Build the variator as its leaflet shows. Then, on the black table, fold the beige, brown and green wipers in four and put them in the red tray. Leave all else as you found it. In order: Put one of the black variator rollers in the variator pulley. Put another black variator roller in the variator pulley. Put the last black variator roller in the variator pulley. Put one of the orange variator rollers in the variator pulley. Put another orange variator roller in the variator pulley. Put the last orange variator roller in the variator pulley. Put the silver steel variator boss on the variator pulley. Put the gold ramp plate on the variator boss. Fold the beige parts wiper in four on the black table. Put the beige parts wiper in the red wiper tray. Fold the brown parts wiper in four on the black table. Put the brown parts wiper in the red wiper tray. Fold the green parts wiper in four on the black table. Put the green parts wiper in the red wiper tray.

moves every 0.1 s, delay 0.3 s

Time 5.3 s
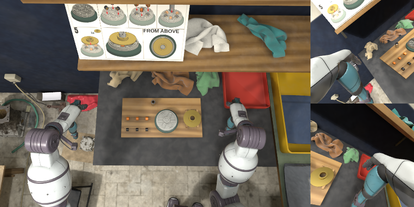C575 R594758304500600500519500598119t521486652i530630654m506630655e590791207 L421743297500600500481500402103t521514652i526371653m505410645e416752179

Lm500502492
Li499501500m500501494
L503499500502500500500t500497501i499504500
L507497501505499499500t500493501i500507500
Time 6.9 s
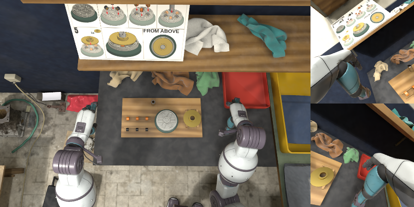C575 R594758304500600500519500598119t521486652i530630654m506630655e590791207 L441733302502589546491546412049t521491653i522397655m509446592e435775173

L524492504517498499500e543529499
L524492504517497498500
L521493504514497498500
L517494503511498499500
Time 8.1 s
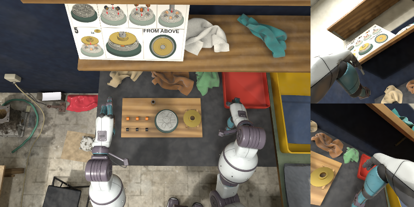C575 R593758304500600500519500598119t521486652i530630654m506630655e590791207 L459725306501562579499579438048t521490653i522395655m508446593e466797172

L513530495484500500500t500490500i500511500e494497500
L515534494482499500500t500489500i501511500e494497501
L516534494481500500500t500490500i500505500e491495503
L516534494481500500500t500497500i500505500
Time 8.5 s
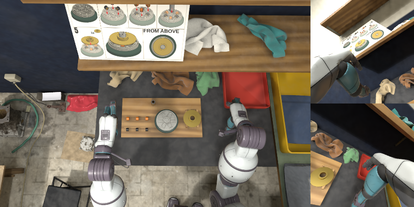C575 R593758304500600500519500598119t521486652i530630654m506630655e590791207 L463734304501573568499568427037t522482653i522404655m508446593e465796171

L515535494481500500500t500498500
L515536494480500500500
L515535495480500500500t500493499i501507499m500500498
L516535495481500500500t500498500i500501500m500499500
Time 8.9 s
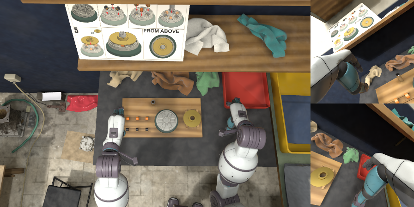C575 R594758304500600500519500598119t521486652i530630654m506630655e590791207 L468747301501586551500551414026t521475654i522410655m508446593e463795171

L516535495481500500500t500496499i500504499
L515536495481500500500t500501500i500497500m500500501e494496515
L515534495482500500500m500500501
L513529496485500500500
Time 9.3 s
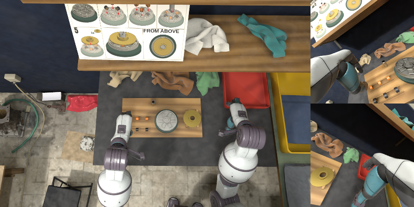C575 R593758304500600500519500598119t521486652i530630654m506630655e590791207 L474762298500596527500527404020t522471653i522414654m508446592e458792174

L509521497488500500500
L505511498493500500500
L502504499
hold
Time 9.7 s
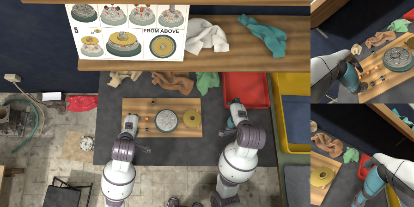C575 R594758304500600500519500598119t521486652i530630654m506630655e590791207 L480775295500600504500504400022t522471653i523412654m508446593e456791179

hold
L501500500500504500500t500497500i500501500
L502501501500508500500t500496500i500503500
L503503501500512500500t500496500
L505504500500516500500t500496500
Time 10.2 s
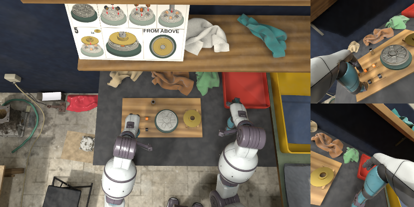C575 R594758304500600500519500598119t521486652i530630654m506630655e590791207 L481777295500600500500500400022t522471653i523412654m508446593e455790181

L506504499500518499500i500503500
L506504499500519499500
L505504500500519499500i500503500
L505504500500519500500t500501500i500499500e491494502
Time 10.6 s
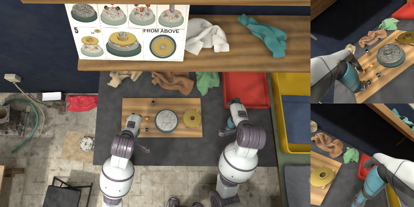C575 R594758304500600500519500598119t521486652i530630654m506630655e590791207 L482778295499600500485500401017t522467653i523414654m508446593e452789180

L506504500500519499500t500496499i500503499m500500499e492494503
L506504500500518499500t499500500i500499500m500501500
L505503500500518499500t500501500i500498500m500501500
L505504500500518500500t500496499i500503500m500500499
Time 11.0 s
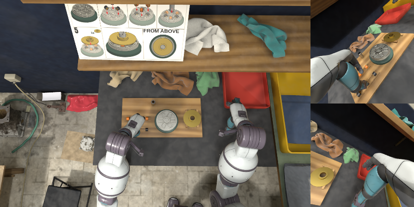C575 R593758304500600500519500598119t521486652i530630654m506630655e590791207 L484780295499600500459500409014t522466653i523417654m508446593e448785180

L505504500500519500500t501489497i501511498m500501496
L506504500500519499500t501483496i502516496
L506504500500519499500t499504501i499496501m500500502e493494511
L506504500499518499500t499508502i499493502m500499503e495494512
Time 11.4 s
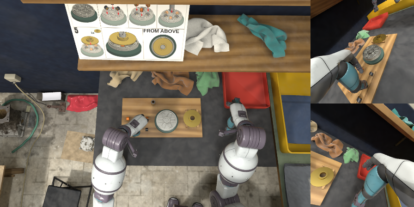C575 R594758304500600500519500598119t521486652i530630654m506630655e590791207 L487781295499600500437500422013t521465653i523416654m508446593e443782182

L505504500499518500500t499512503e494493513
L505503501500518500500
L506505500500519500500
L506504500500519499500
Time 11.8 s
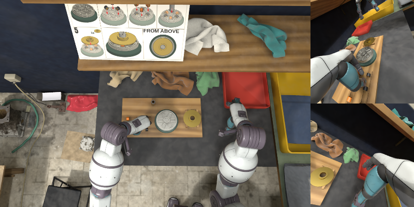C575 R594758304500600500519500598119t521486652i530630654m506630655e590791207 L489783294500600500419500441006t521460652i523421654m509446592e440779186

L505503500500518500500
L505504500499518500500
L505503500499519500500
L506504500499518499500
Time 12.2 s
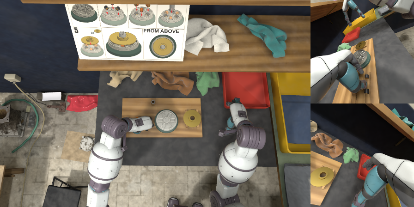C575 R594758304500600500519500598119t521486652i530630654m506630655e590791207 L491785295500600501407500465012t521465653i523419654m509446593e437775191

L505503500500515500500
L504502500500511500500e502499510
hold
hold
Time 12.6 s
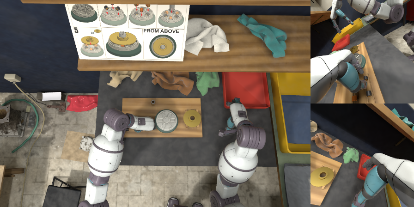C575 R594758304500600500519500598119t521486652i530630654m506630655e590791207 L493786294500600500401500490012t521465653i523419654m509446593e435772198

hold
hold
hold
hold
hold
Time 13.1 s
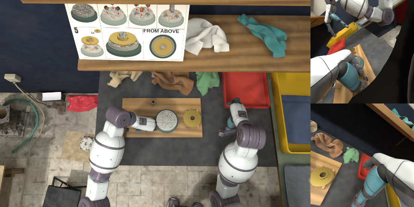C575 R594758304500600500519500598119t521486652i530630654m506630655e590791207 L494787294500600500400500499012t521465653i523419654m509446593e436772200

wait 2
Le488489500
L500500500500501500500e477476499
Le470468499
Le471466499
Le473466500
Le475464501
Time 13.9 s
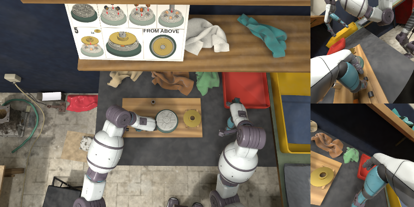C575 R594758304500600500519500598119t521486652i530630654m506630655e590791207 L494787294500600500400500500012t521465653i523419654m509446593e432768200

Le476464502
Le478463503
Le480463503
Le482463504
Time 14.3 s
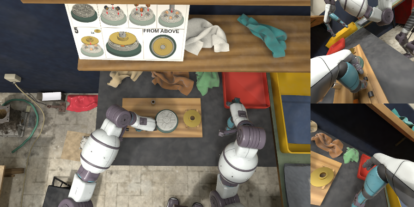C575 R594758304500600500519500598119t521486652i530630654m506630655e590791207 L494787294499600500400499500012t521465653i523419654m509446593e421754201

Le484464505
Le486465506
Le488466506
Le492475504
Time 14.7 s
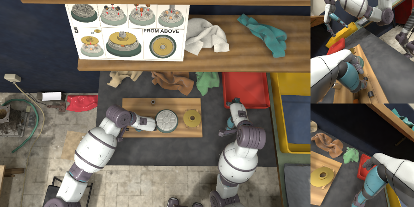C575 R594758304500600500519500598119t521486652i530630654m506630655e590791206 L494787294499600500400499500012t521465653i523419654m509446593e413739203

hold
hold
L500501500
hold
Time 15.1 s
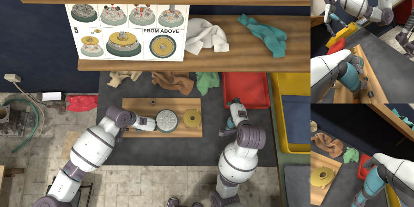C575 R594758304500600500519500598119t521486652i530630654m506630655e590791207 L494787294500600500400500500012t521465653i523419654m509446593e408726205

hold
L500502500
L500504500
L500507500
L501509500
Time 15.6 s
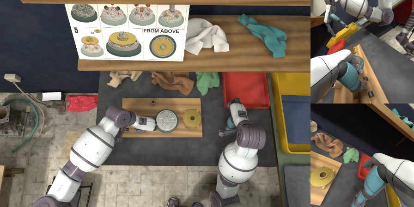C575 R594758304500600500519500598119t521486652i530630654m506630655e590791206 L494787294500600500400500500012t521465653i523419654m509446593e408725205

L501510500
L500510501
L500508501
L500506500
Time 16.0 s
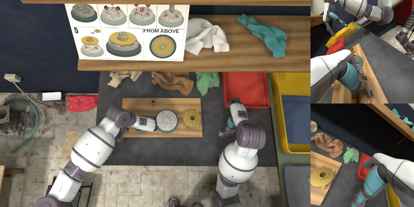C575 R594758304500600500519500598119t521486652i530630654m506630655e590791206 L495790294500600500400500500012t521465653i523419654m509446593e408727205

hold
L500506500t500498500
Lt501495500i500503500
hold
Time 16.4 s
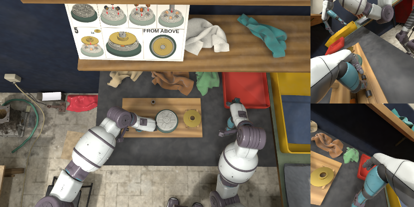C575 R594758304500600500519500598119t521486652i530630654m506630655e590791206 L495792294500600500400500500012t521465653i523419654m509446593e409729205

hold
Lt500495500i500503501
Lt500494500
Li500504501
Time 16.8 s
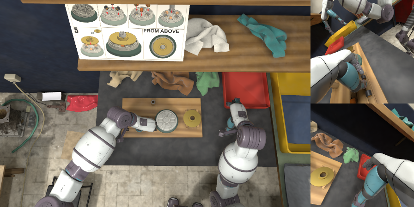C575 R593758304500600500519500598119t521486652i530630654m506630655e590791206 L494792295499600500400499500009t521464653i523422654m509446593e409728205

Lt500493500i501506500
Lt500491499i501507499
Lt500491499i501507500
Lt501489499i501506500
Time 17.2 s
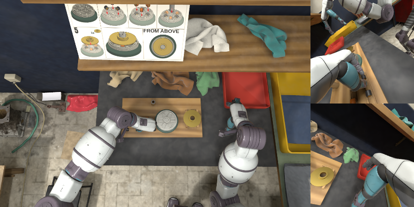C575 R594758304500600500519500598119t521486652i530630654m506630655e590791206 L494791294499600500400499500006t521463654i524426656m509446593e409728205

Lt500492498i500502499
Lt501489497i501505498m500500498
Lt501485495i501508496m500501496
hold
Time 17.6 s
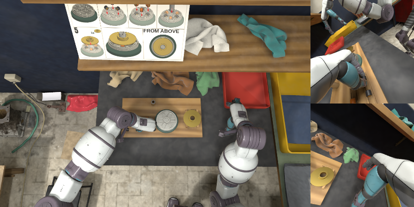C575 R594758304500600500519500598119t521486652i530630654m506630655e590791206 L494791294499600501400499500003t521462655i525431656m509446593e409728205

Lt501484496i501509497m500500496
Lm500500496
Lm500500496
Li502510497m500500496
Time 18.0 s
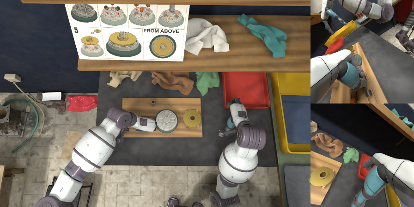C575 R594758304500600500519500598119t521486652i530630654m506630655e590791206 L494791294499600500400499500001t521461654i524431655m509447589e409728205

hold
Lm500500496
hold
L501505500t501493498i500505498m500500499
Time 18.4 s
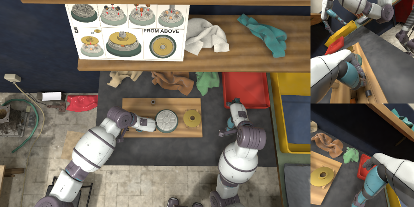C575 R594758304500600500519500598119t521486652i530630654m506630655e590791206 L494791294499600500400499500001t520459654i525430655m509446584e409728205

L500502500t500501500i499500500m500500502
L499500501i500499500
L498498501t500501500
Lt500501500i501500500
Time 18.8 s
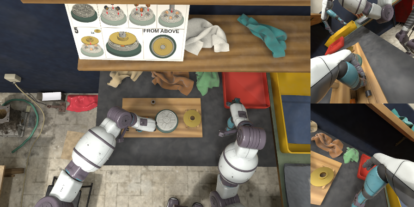C575 R594758304500600500519500598119t521486652i530630654m506630655e590791206 L495791294499600500400499500001t520460654i524430655m509446581e409728205

L499498500t500501500i500499500
Lt500505500i499495500m500500501
Lt501506499i499491499m500500505
Lt501494499i500504499m500499509
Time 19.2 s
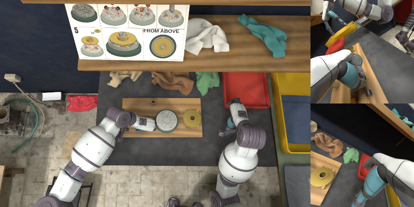C575 R594758304500600500519500598119t521486652i530630654m506630655e590791206 L494791295500600500400500500003t520461654i525428656m509446583e409728205

Li500506500m500499508
Lt500493500i500505500
Lt500499500i500501500
Lt501496499i501505498
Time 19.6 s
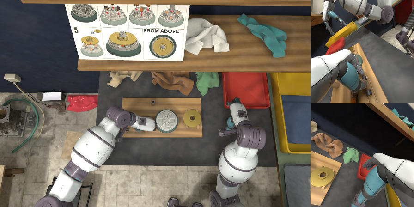C575 R594758304500600500519500598119t521486652i530630654m506630655e590791206 L494791295500600500400500500006t521462653i524425655m509446590e409728205

Lt501493498i501509497m500500496
Lt501491497i502511496
Lt501491497i502509497
Lt501490497m500500496
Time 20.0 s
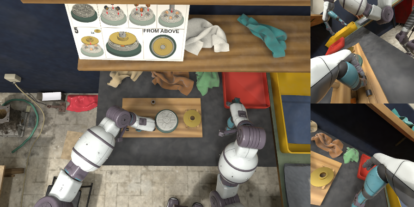C575 R594758304500600500519500598119t521486652i530630654m506630655e590791206 L494791295500600500400500500001t521459653i524429655m509445592e409728205

Lm500500496
Lm500500496
Lm500500496
hold
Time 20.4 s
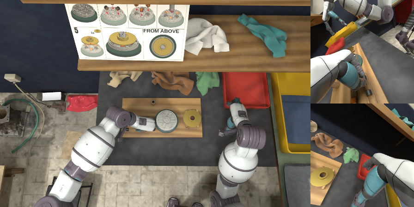C575 R594758304500600500519500598119t521486652i530630654m506630655e590791206 L494791295500600500400500500001t521459653i525430655m509445587e409728205

Lm500500496
L500498500
L500495500m500499497
L500490500500498500500
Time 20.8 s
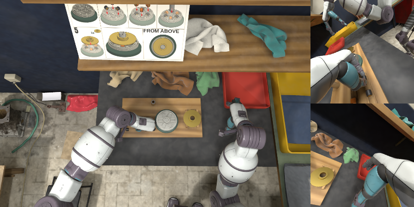C575 R594758304500600500519500598119t521486652i530630654m506630655e590791206 L494791295500600500400500500001t521459653i525430655m509445583e409728205

L501484500500495500500
L504478500500491500500
L508472500500487500500
L511475500500484500500
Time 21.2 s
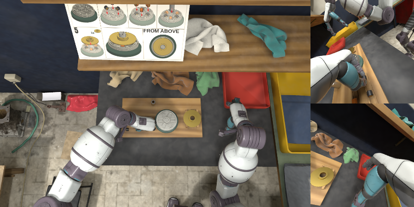C575 R594758304500600500519500598119t521486652i530630654m506630655e590791206 L494788295500600500400500498001t521459653i525430655m509444579e408727205

L512484500500483499500
L513493501501483499500e494480497
L513497503501482500500
L513499505500482500500
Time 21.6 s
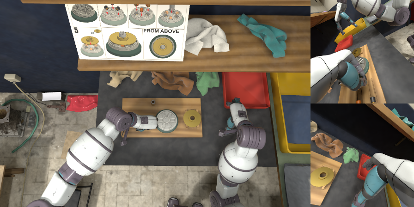C575 R594758304500600500519500598119t521486652i530630654m506630655e590791206 L497778295499600500402499480001t521459653i525430655m509444579e405718204

L514499506500482500500
L515500506501483499500
L515500507501483500500
L515500508501483500500
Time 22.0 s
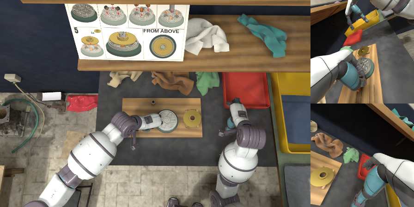C575 R594758304500600500519500598119t521486652i530630654m506630655e590791207 L502777296499600499410499456001t521459653i525430655m509444579e404713203

L516500509501483500500
L517499509501483500500
L517500509500482500500
L516499509500482500500t502490498m500500499
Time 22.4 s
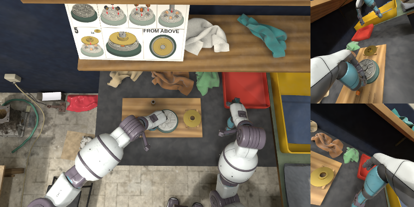C575 R594758304500600500519500598119t521486652i530630654m506630655e590791207 L508777299500600500423500436001t521459653i525430655m509444579e406719205

L516500508500483500500
L515500508501483501500
L515500507501483501500
L515500506501482501500
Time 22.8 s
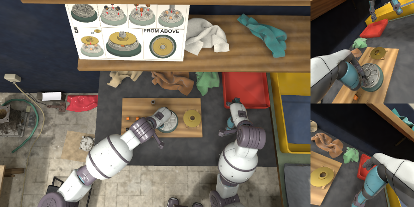C575 R594758304500600500519500598119t521486652i530630654m506630655e590791207 L515777303500600499441499419001t521458653i525430655m509444579e411732208

L515500505500482501500
L514501504500483501500
L513500503500483500500
L512503501500483501500
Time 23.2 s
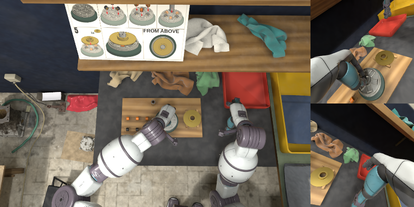C575 R594758304500600500519500598119t521486652i530630654m506630655e590791207 L521777306500600500463500407001t522458653i525429655m509444578e419745213

L511506500500484501500
L510509500500487501500
L508508500500490501500
L505506500500493501500
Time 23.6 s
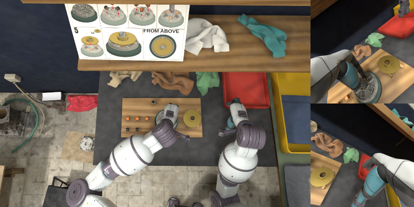C575 R594758304500600500519500598119t521486652i530630654m506630655e590791207 L526777307501600500486500401001t522458653i525429655m509444578e429755218

L502504499500496501500
hold
hold
L501500500
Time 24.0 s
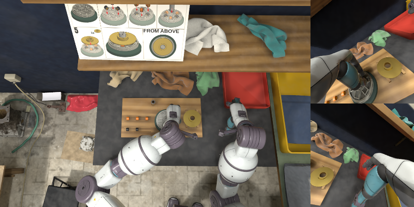C575 R594758304500600500519500598119t521486652i530630654m506630655e590791207 L529780307500600500499500400001t522458653i525429655m509444578e436762221

hold
hold
hold
L499501499500496500500
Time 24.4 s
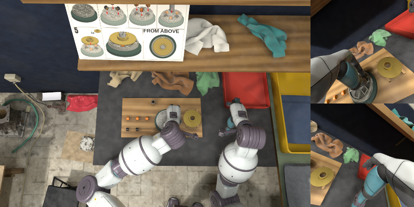C575 R593758304500600500519500598119t521486652i530630654m506630655e590791207 L529780307500600500500500400001t522458653i525429655m509444578e436763221

L498501498500493500500t502490497i500508498
L499502498500493500500
L500503499500495500500
L500504500
L500504500
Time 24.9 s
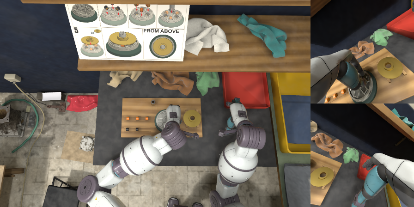C575 R593758304500600500519500598119t521486652i530630654m506630655e590791207 L528780306500600500505500400001t522458653i525429655m509444578e437764221

L500503500
L500503500
hold
hold
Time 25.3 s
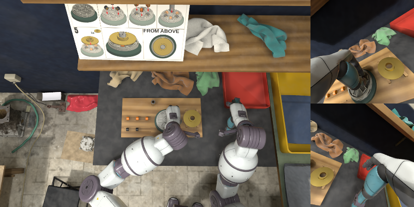C575 R594758304500600500519500598119t521486652i530630654m506630655e590791207 L528782306500600500509500400001t522458653i524428655m509444578e439765221

hold
hold
hold
Lt501495499i501505499
Lt499500500i500501500
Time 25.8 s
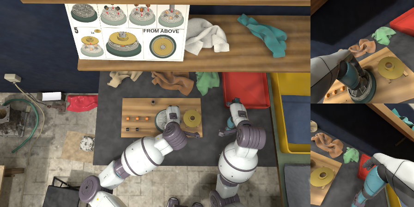C575 R594758304500600500519500598119t521486652i530630654m506630655e590791207 L528782306500600500509500400001t522458653i524428655m509444578e439766220

Lt500501500i500499500
Lt500501500
Li500499500
Lt501501500i500499500
Lt500505499i499495499m500500501
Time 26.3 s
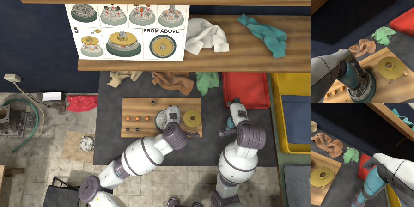C575 R594758304500600500519500598119t521486652i530630654m506630655e590791207 L528782306500600500509500400002t521459653i524427656m509444578e439766220

Lt500505500i499494499m500500502
Lt499503500i499495500m500501509
Lt500500501i500498500m500501506
L500499500t500498500m500501509
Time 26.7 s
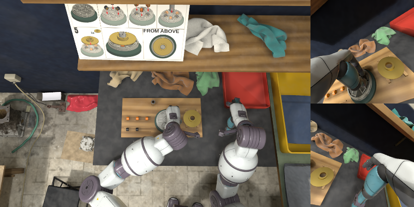C575 R594758304500600500519500598119t521486652i530630654m506630655e590791207 L528782306500600500509500400005t522460653i524426655m509444578e439766220

L500497500m500500506
L500493500t500499500m500500506
L500488500
L500488500m500500502
